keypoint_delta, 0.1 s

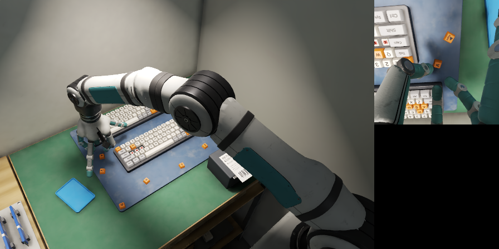R -249 825 605, 0 100 0, -93 0 36, 29, tips 0 -23 146, 113 -36 129, 14 17 146, -13 19 146, -109 -35 133. Base. Camera 895, 4 75 65, 100 -5 0

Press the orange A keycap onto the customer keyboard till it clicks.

R501500499495500502504500499t500500500i500500500m500500500r500499500l497499497 B500500500
